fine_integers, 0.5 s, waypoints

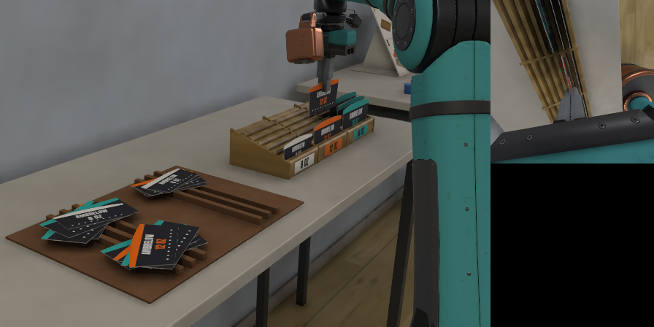R 519 -582 147, 0 0 -100, -100 9 0, 0. Camera 16 602 430, 48 -81 -34, -86 -51 2
51941,-58206,14700,-21225,23126,6,0

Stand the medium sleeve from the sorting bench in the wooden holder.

52108,-58467,12742,-21453,22937,0,0
